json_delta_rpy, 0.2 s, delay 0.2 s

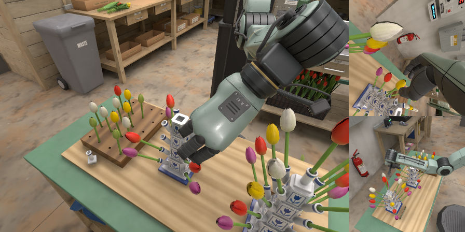R 753 43 1115, -29 -46 -84, 94 -32 -15, 42, tips 20 26 149, 30 86 150, 8 87 150, -13 49 80. Camera 1029 113 1431, -68 -32 -66, -41 91 -2

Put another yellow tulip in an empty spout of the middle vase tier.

{"arm": {"position": {"x": -1.9, "y": -32.1, "z": 2.3}, "rotation": {"roll": 0.0, "pitch": -0.9, "yaw": -0.5}, "grip": 0.37}}
